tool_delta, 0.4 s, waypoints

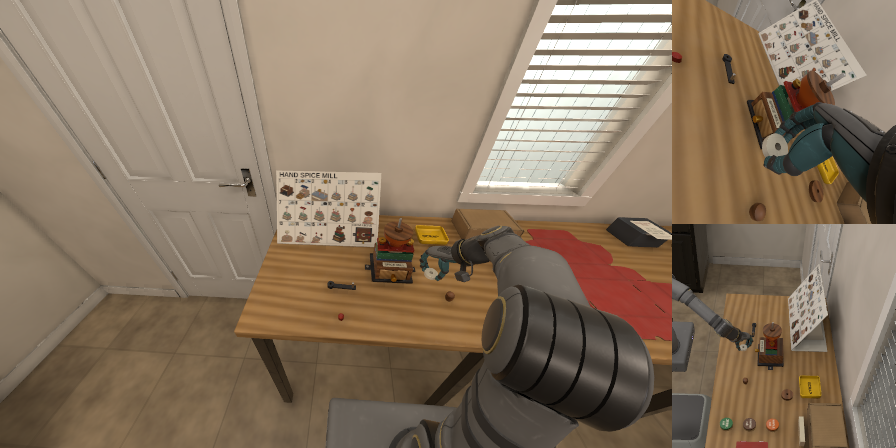R 274 511 417, 1 100 -1, -52 1 85, 28, tips 13 17 105, 20 57 105, 5 57 105. Base. Camera 662, 0 63 78, 100 0 0

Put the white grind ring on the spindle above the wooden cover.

R490645379500500564485t501514497i499492498m500493498 B500500500
